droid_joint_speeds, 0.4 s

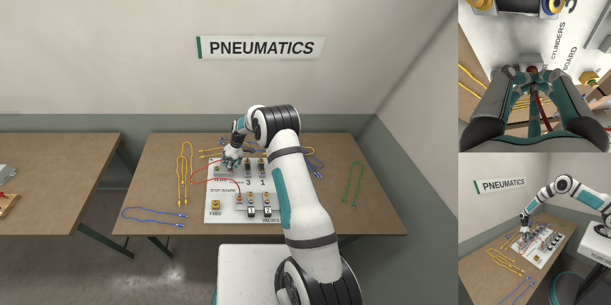R joints -12 59 79 17 50 -129, 628 185 86, -16 19 -97, -61 75 26, 7, tips 0 -12 142, 10 -3 143, 6 9 142, -7 9 143, -12 -3 144. Torso joints 842. Base. Camera 21 189 933, 64 0 -77, 0 -100 0

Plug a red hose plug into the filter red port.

[0.00, 0.00, -0.01, 0.00, 0.00, 0.00, 0.92, 0.000, -0.058, 0.034, 0.085, -0.027, 0.070, 0.051, 0.070, 0.066, -0.055, 0.073, 0.071, -0.090, -0.027, 0.073, 0.000, 0.000, 0.000, 0.000]
